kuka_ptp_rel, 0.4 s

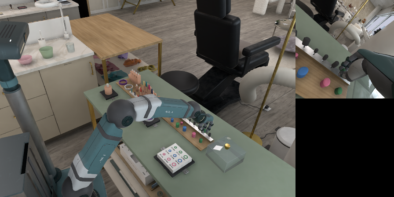R joints -12 31 86 23 0, 703 158 50, 4 1 -100, 98 22 4, 2, tips 15 39 124, 24 54 125, 6 58 125. Torso joints 476. Camera 160 -538 870, 26 76 -59, 94 -33 -1

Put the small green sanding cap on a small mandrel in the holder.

PTP_REL {A1 0.14, A2 -9.35, A3 7.05, A4 2.29, A5 -0.11}
GRIP(0.0)
SET_middle({middle_x 0.1, middle_y -0.9, middle_z -0.7})
